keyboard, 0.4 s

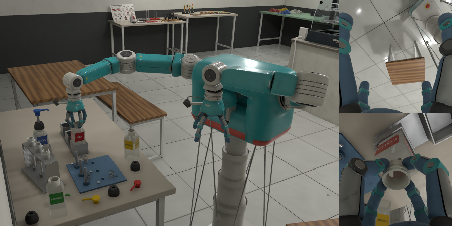R -420 680 1438, 0 100 1, 73 0 68, 29, tips 0 -20 123, 22 0 123, 0 22 123, -21 0 123. L 155 520 1056, 0 100 -1, -70 1 72, 126, tips 0 73 123, 73 0 123, 0 -73 123, -73 0 123. Base. Camera 825, 1 39 92, 100 -2 0

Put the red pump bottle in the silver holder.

R> e1 z5 thumb 0 -13 4 index 18 0 7 middle -2 17 6 ring -16 0 6
